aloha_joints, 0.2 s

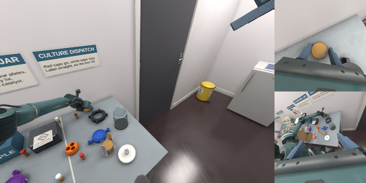R joints 114 60 -58 93 -45 92 5, 379 -205 580, 18 77 -62, 83 -45 -32, 110. L joints 74 41 -103 49 -94 30 16, 677 404 24, 57 2 -82, 1 -100 -1, 57. Torso joints 479. Base. Head 2 34. Camera 118 4 565, 83 3 -56, 4 -100 0
[1.294, 0.715, -1.797, 0.852, -1.644, 0.530, 0.273, 0.51, 1.985, 1.045, -1.011, 1.622, -0.786, 1.607, 0.094, 1.00, 0.479, 0.000, 0.000, 0.000, 0.040, 0.599]

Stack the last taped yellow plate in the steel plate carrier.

[1.339, 0.752, -1.807, 0.921, -1.675, 0.564, 0.317, 0.48, 1.985, 1.046, -1.010, 1.623, -0.785, 1.607, 0.094, 1.00, 0.479, 0.000, 0.000, 0.000, 0.040, 0.598]
